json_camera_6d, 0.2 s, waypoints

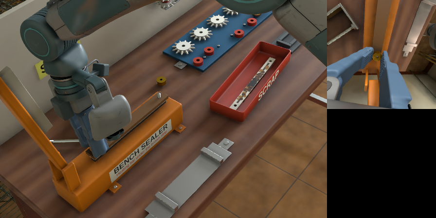R -124 72 872, 21 79 57, 64 33 -69, 22. Base. Camera 740, -8 -72 -69
{"arm": {"position": [-0.124, 0.072, 0.872], "rotation": [0.737, -0.514, 0.440, 0.642, 0.328, -0.693], "gripper": 0.022}, "base": [0.000, 0.000, 0.000]}

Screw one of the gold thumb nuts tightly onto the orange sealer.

{"arm": {"position": [-0.123, 0.073, 0.872], "rotation": [0.732, -0.517, 0.444, 0.647, 0.323, -0.690], "gripper": 0.037}, "base": [0.000, 0.000, 0.000]}
